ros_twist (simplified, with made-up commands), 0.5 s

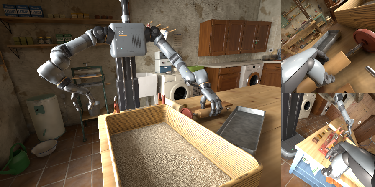R 467 -373 933, 1 0 -100, -3 100 0, 34, tips 17 22 124, 26 72 125, 6 72 125, -15 72 121. L 642 276 835, -1 -7 -100, -100 0 1, 40, tips 17 -19 124, 26 -75 125, 6 -75 124, -15 -75 120. Base. Camera 1149 -296 1163, -91 31 -28, 34 94 -6

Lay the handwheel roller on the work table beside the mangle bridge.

right_twist: {linear: {x: 0.000, y: 0.000, z: 0.000}, angular: {x: 0.00, y: 0.00, z: 0.00}}
right_gripper: {position: 0.034}
right_thumb: {thumb_x: 0.000, thumb_y: 0.000, thumb_z: 0.000}
right_index: {index_x: 0.000, index_y: 0.000, index_z: 0.000}
right_middle: {middle_x: 0.000, middle_y: 0.000, middle_z: 0.000}
right_ring: {ring_x: 0.000, ring_y: 0.000, ring_z: 0.000}
left_twist: {linear: {x: 0.001, y: 0.001, z: -0.001}, angular: {x: 0.00, y: 0.00, z: 0.00}}
left_gripper: {position: 0.040}
left_thumb: {thumb_x: -0.011, thumb_y: 0.099, thumb_z: 0.043}
left_index: {index_x: 0.004, index_y: -0.061, index_z: 0.018}
left_middle: {middle_x: 0.000, middle_y: -0.036, middle_z: 0.010}
left_ring: {ring_x: -0.002, ring_y: -0.016, ring_z: 0.003}
cmd_vel: {linear: {x: 0.000, y: 0.000}, angular: {z: 0.000}}
